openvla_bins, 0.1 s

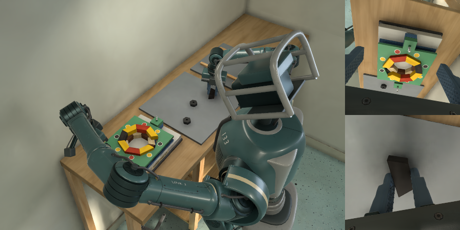R 192 -110 1685, -1 72 70, 97 19 -18, 25. L -240 108 1152, 17 53 83, -80 -42 43, 110. Base. Camera 1139, 0 -71 -70

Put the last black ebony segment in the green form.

127 120 119 128 126 125 0 128 128 128 128 128 128 255 128 128 128
